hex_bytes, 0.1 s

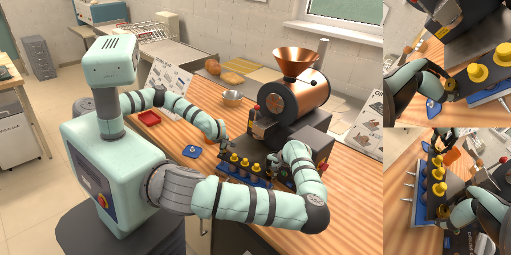R 307 746 751, 0 100 -2, -27 2 96, 19, tips 14 18 104, 14 62 106, 6 37 54. L 129 743 885, -1 100 0, -40 -1 -92, 18, tips 13 -19 104, 14 -62 106, 5 -37 54. Base. Camera 870, -1 57 82, 100 1 0

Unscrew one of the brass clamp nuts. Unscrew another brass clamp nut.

8107FD80480180BA60BC48008008008008008008008008008008037FB8087FDA64BE880080080080080080080080581A800800800
